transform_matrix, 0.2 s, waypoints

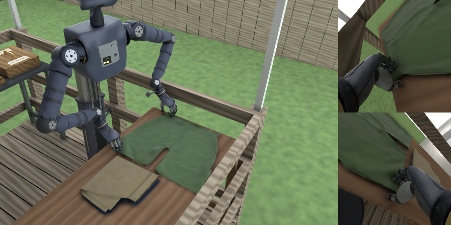R 243 -131 16, 2 0 -100, 99 12 2, 43, tips 15 17 125, 21 75 126, 4 75 125, -12 77 121, -28 78 109. L 274 300 16, 2 0 -100, -99 -12 -2, 41, tips 15 -18 125, 21 -75 125, 4 -75 125, -12 -76 122, -27 -78 109. Base. Camera 1308 -970 1224, -51 63 -59, 77 64 2
right matrix: -0.116 0.993 0.017 0.243 0.993 0.116 0.005 -0.131 0.003 0.017 -1.000 0.016; gripper: 0.043; thumb: 0.015 0.017 0.125; index: 0.021 0.075 0.126; middle: 0.004 0.075 0.125; ring: -0.012 0.077 0.121; little: -0.028 0.078 0.109
left matrix: 0.118 -0.993 0.022 0.274 -0.993 -0.118 0.002 0.300 0.000 -0.022 -1.000 0.016; gripper: 0.041; thumb: 0.015 -0.018 0.125; index: 0.021 -0.075 0.125; middle: 0.004 -0.075 0.125; ring: -0.012 -0.076 0.122; little: -0.027 -0.078 0.109
base: 0.000 0.000 0.000

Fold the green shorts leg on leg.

right matrix: -0.116 0.993 0.014 0.242 0.993 0.116 0.003 -0.132 0.001 0.014 -1.000 0.013; gripper: 0.042; thumb: 0.015 0.018 0.125; middle: 0.003 0.075 0.126; little: -0.027 0.079 0.109
left matrix: 0.118 -0.993 0.015 0.273 -0.993 -0.118 0.004 0.300 -0.002 -0.016 -1.000 0.012; gripper: 0.042; thumb: 0.015 -0.018 0.124; middle: 0.004 -0.076 0.126; ring: -0.012 -0.077 0.122; little: -0.027 -0.079 0.109
